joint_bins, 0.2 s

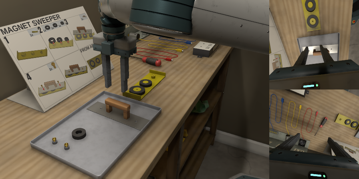R joints 115 35 -101 72 -72 100 -143, 694 -289 254, 0 0 -100, 0 100 0, 128. L joints 109 35 -110 96 105 -79 -43, 634 193 85, 0 -1 -100, -98 19 0, 52. Torso joints 627. Camera 338 875 473, 28 -83 -48, -95 -32 0

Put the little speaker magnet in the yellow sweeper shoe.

128 128 128 128 128 128 128 255 128 142 125 116 127 124 102 103 127
